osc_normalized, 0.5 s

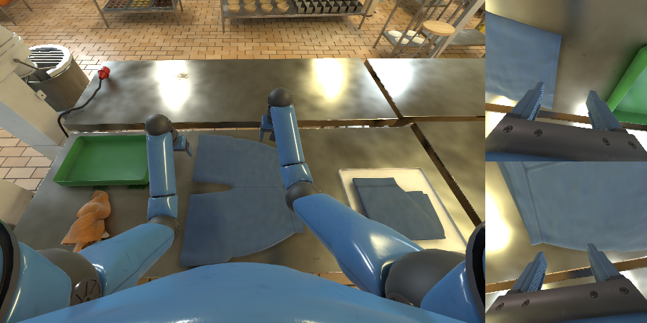R 637 -120 169, 12 0 -99, 0 100 0, 71. L 575 262 144, 23 0 -97, 0 100 0, 74. Base. Head 0 57. Camera 101 0 814, 54 0 -84, 0 -100 0

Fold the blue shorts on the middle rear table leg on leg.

[0.090, -0.195, 0.153, 0.004, -0.073, 0.001, -0.38, 0.482, -0.187, 0.190, 0.007, -0.007, -0.006, -0.51, 0.000, 0.000, 0.000, 0.000, 0.000]
